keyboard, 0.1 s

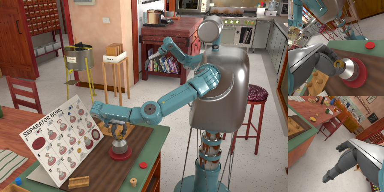R 63 567 1624, 0 100 0, -92 0 39, 96, tips 15 -12 123, 21 106 124, 4 106 125. L -147 759 1069, 0 100 0, -80 0 -60, 28, tips 16 -23 125, 22 -66 126, 4 -67 125. Base. Camera 1697, -1 44 90, 100 1 0

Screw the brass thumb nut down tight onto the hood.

L> q2 thumb 0 5 1 index 1 -3 1 middle 0 -1 0
